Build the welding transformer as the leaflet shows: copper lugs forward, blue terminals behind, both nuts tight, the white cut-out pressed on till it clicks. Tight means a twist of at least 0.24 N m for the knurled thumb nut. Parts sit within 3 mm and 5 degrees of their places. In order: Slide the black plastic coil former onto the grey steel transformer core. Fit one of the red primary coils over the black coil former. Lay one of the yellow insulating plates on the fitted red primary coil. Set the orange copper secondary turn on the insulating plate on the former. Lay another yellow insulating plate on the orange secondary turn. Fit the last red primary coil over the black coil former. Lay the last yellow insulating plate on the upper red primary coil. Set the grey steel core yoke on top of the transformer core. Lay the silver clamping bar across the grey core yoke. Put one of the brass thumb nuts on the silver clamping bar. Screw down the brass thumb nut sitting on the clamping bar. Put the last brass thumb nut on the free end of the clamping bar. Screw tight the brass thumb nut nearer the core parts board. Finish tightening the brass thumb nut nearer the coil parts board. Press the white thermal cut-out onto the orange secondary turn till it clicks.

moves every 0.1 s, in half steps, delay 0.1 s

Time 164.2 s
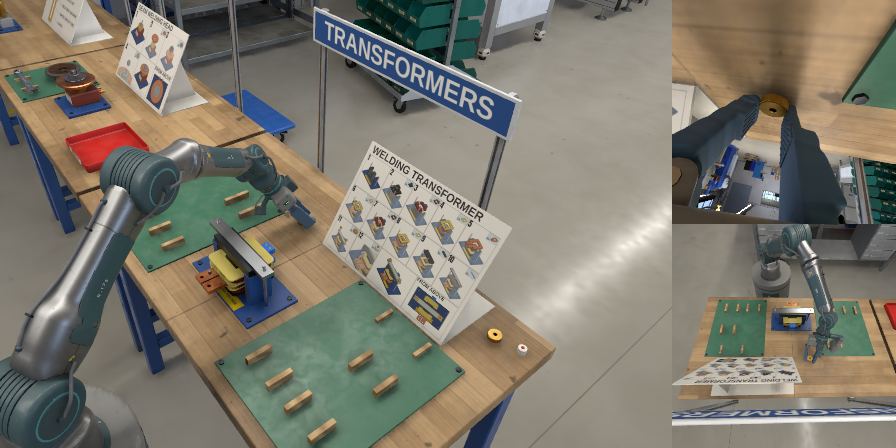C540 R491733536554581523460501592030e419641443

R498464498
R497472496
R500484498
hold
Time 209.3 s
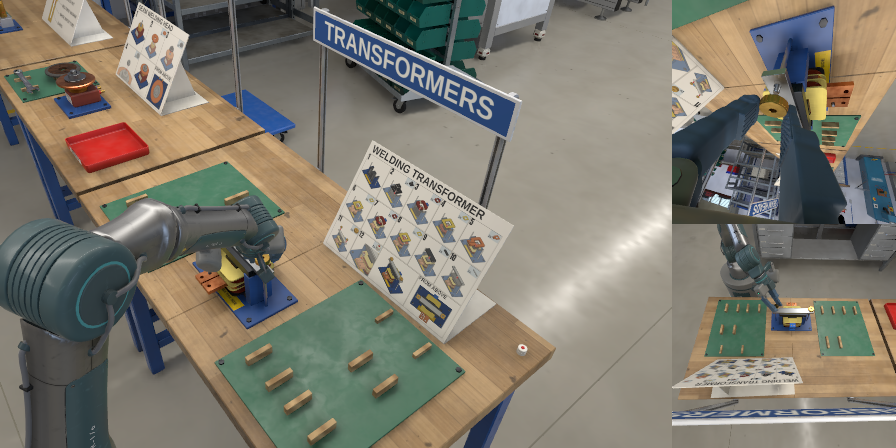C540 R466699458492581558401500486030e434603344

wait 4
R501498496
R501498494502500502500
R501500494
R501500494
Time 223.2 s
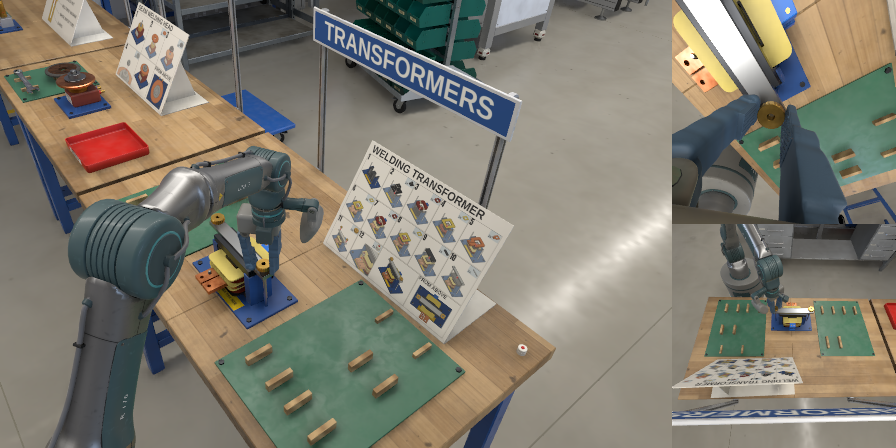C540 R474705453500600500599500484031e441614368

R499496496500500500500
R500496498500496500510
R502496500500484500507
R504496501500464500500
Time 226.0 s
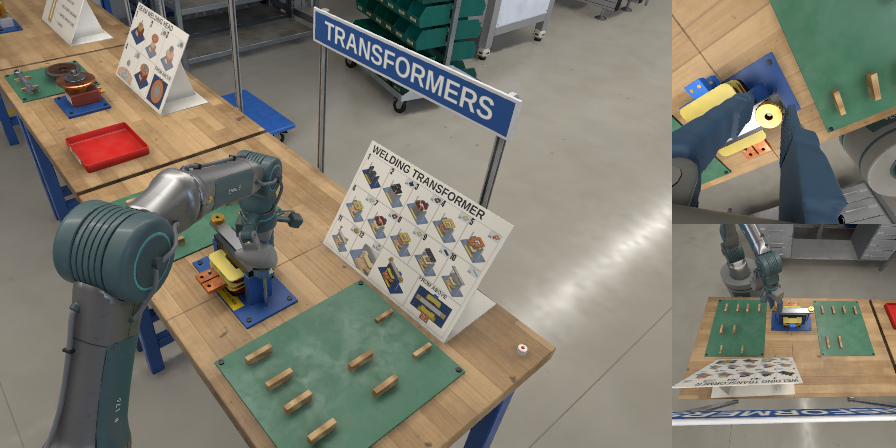C540 R470704449499600500500500400038e439612364

R516498507500374500500
R514498508500382500500
R509498505500424500500
R504496501502470500500
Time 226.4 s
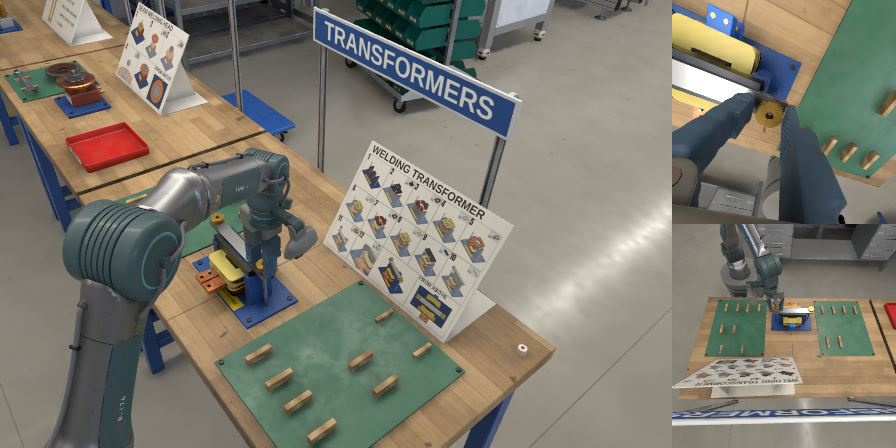C540 R474705451500600499581500442038e441614367

hold
R499496496
R497498496500502500487
R495498497500516500500
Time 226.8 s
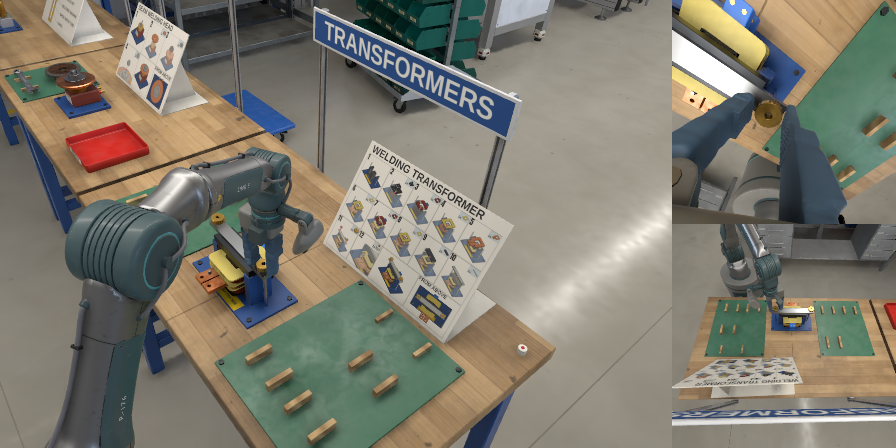C540 R474704451500600500584500446038e441613367

R493498497500536500500
R492496491500572500500
R488496490500604498500
R486496490500622498500
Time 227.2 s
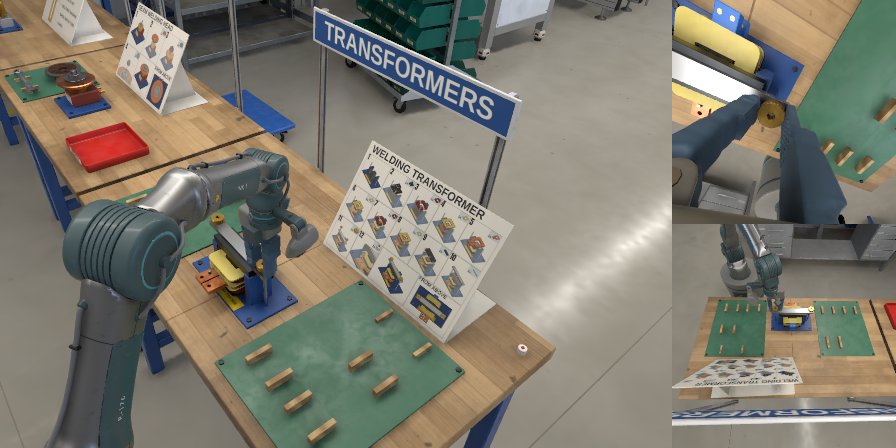C540 R473705451500600500568500427031e441613366

R485496495500626500490
R483496497500626500500
R484496501500626500500
R485496505502626500500
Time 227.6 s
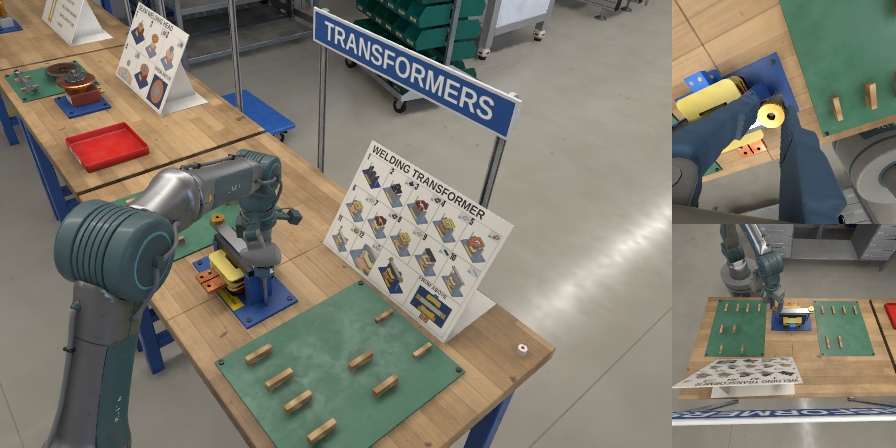C540 R470705450500600499487499401031e439612365

R487496506502626500500
R490496510502626500500
R492496512502626500500
R496496513502626500500
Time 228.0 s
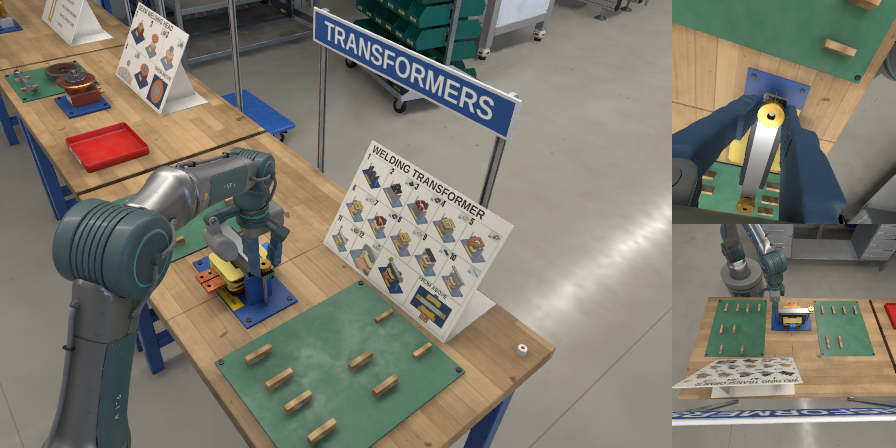C540 R467705452500600499415500447031e438613366

R500496512502624500500
R502496512502624500500
R506496511502626498500
R510496508502626498500
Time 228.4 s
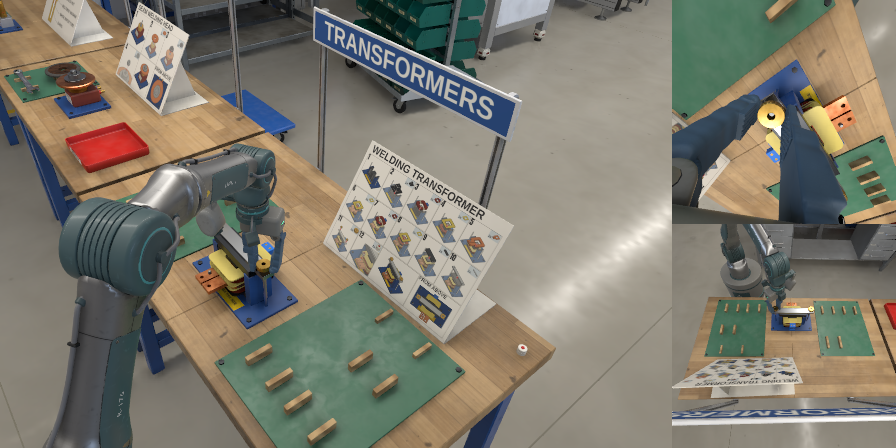C540 R467705455499600500405500532031e439614369

R511496506502626498500
R513496504500626498500
R514496502500626498500
R516496497500626498500
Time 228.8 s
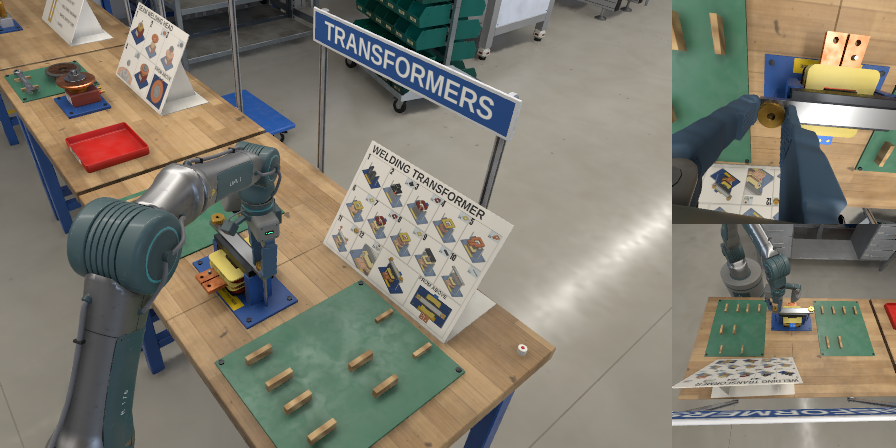C540 R469705458500600500465500594031e440615370

R515496493500626498500
R514496489500626498500
R512496488500626500500
R509496484500626500500
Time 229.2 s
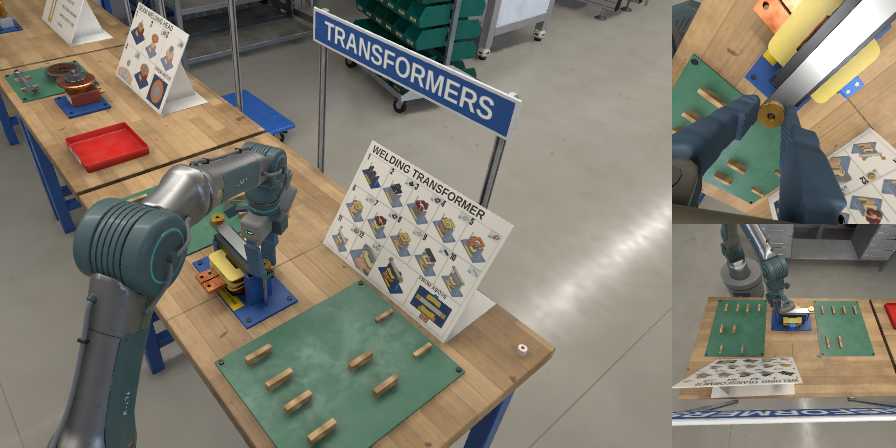C540 R472705457500600500551500586031e441616371

R507496483500624498500
R503496481500624498500
R501496482500618498500
R500496488500576500500
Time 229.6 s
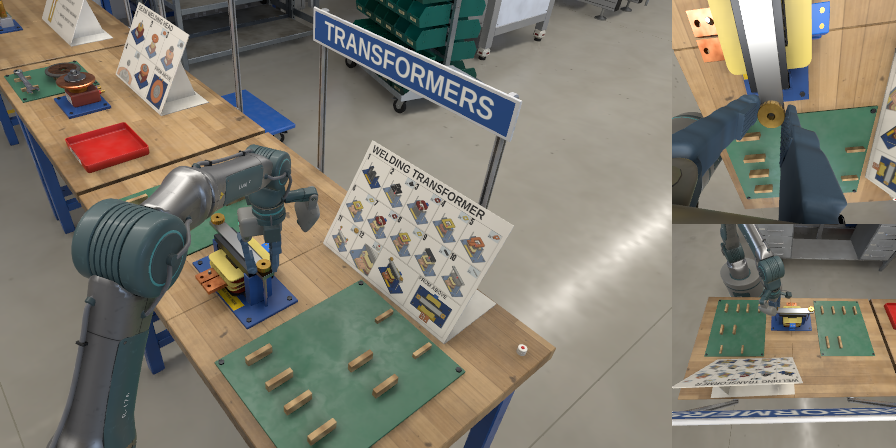C540 R474705454500600500599500516031e441615369

R499496494498530500500
hold
hold
R502496500502484500510
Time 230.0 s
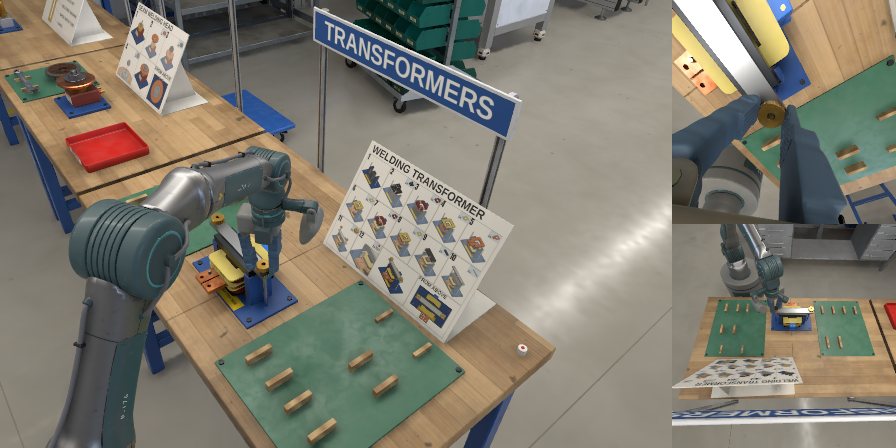C540 R474705453500600499598500482031e441614368

R505496503502464500507
R504496510500428500500
R500496514500396500500
R494500513500378500500
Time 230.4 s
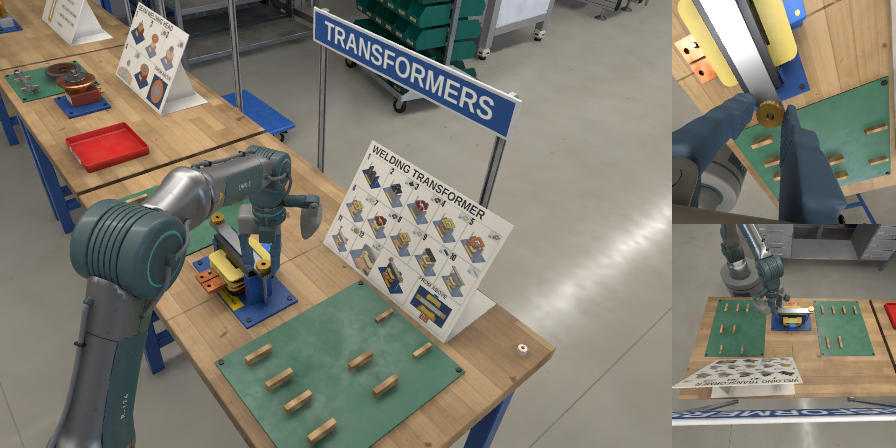C540 R475704454500600500600500507040e442615369

R490498512500374502500
R486496511500374502500
R483498509500374500500
R480498503502376500500
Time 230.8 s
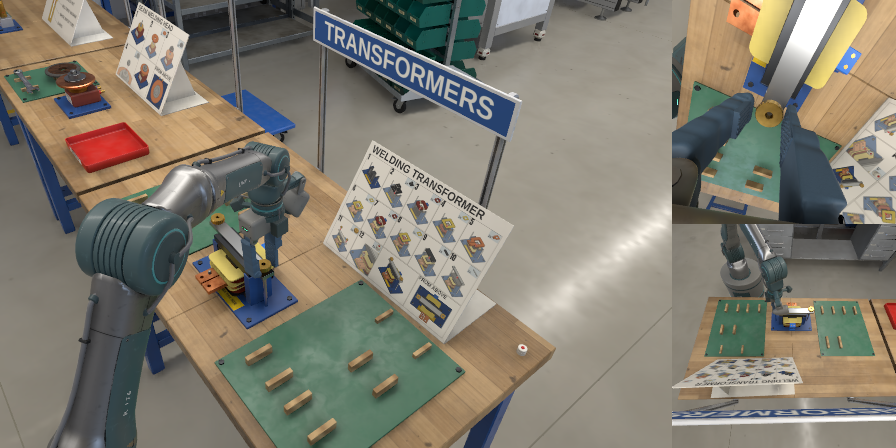C540 R473705457500600500558500581038e442616371

R480498500500376502500
R481496495500376502500
R480496491500374500500
R481496487500374500500
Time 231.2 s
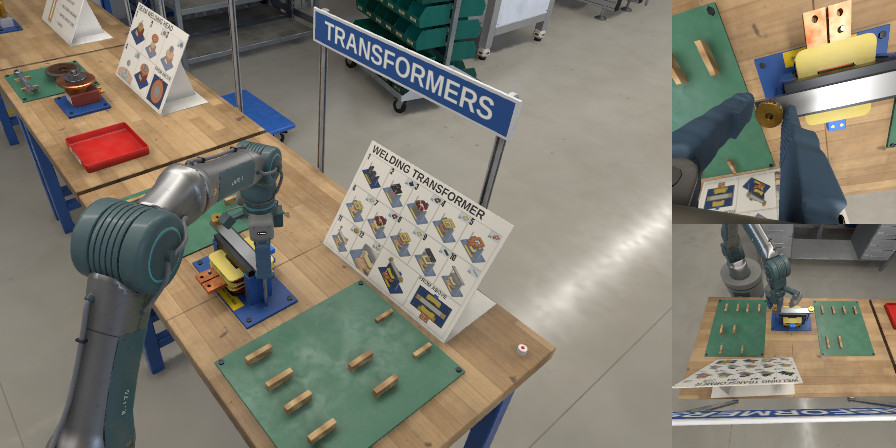C540 R469705458500600500475500597038e440616371

R485496484500374500500
R491498481500376502500
R494498479500376502500
R498496478500374500500
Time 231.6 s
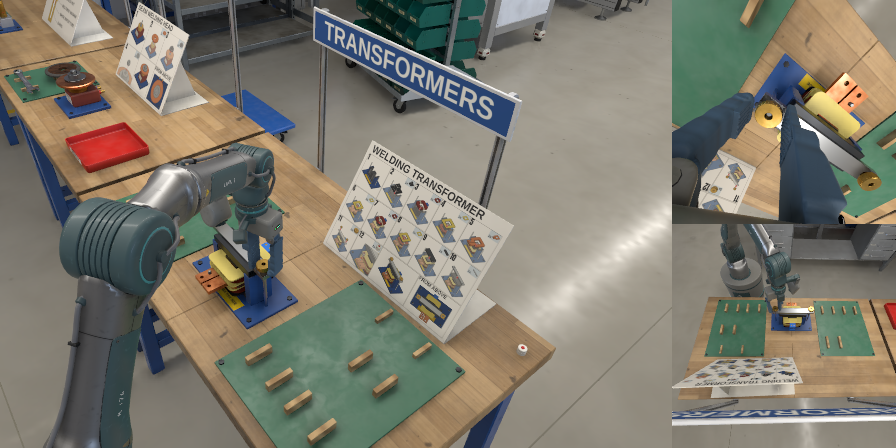C540 R466705456500600500409500541038e438614369

R500496478500374500500
R504496479498374500500
R509498480498376500500
R513498483500376500500
